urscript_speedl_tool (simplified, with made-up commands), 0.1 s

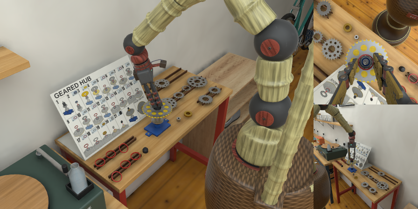R -6 755 1040, 29 95 6, 1 6 -100, 39. Base. Camera 919, 0 60 80, 100 1 0

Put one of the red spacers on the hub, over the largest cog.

speedl(in_tool([-0.002, -0.007, 0.000, 0.00, 0.00, 0.00]), a=5)
rq_move(200)
set_base([0.000, 0.000, 0.00])
